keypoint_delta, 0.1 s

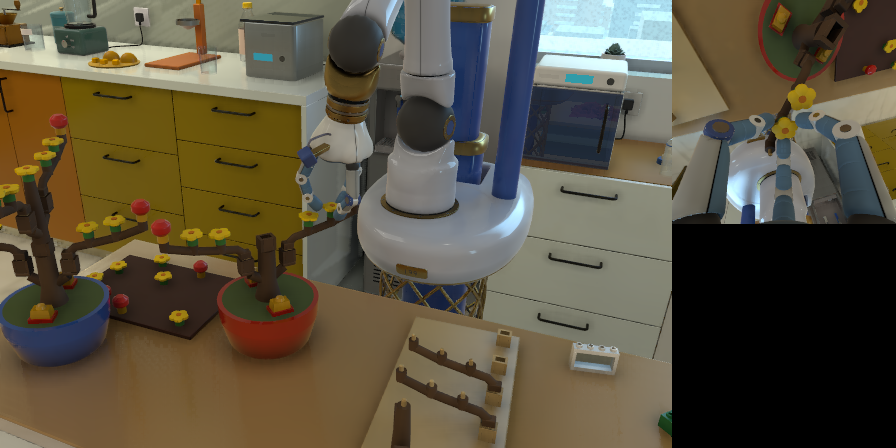R 0 374 873, -11 98 14, -45 -18 88, 29, tips 0 -21 145, 19 12 146, -20 11 146. Base. Camera 585, 1 42 91, 100 -1 0

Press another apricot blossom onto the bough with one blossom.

R500500500503502494497499506t500495501i503500500m497502500 B500500500
